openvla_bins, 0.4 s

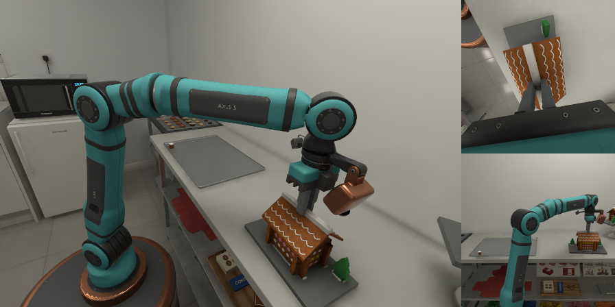R 178 129 495, -5 91 42, 89 -15 44, 13. Camera 473, 5 -91 -42

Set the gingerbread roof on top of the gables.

127 133 131 128 128 128 0
